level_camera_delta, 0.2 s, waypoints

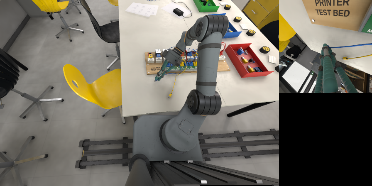R 128 648 447, -52 72 -46, 53 70 49, 12. Base. Head 0 63. Camera 700, 0 89 45, 100 0 0

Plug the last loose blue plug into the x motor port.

R498461505510491490488
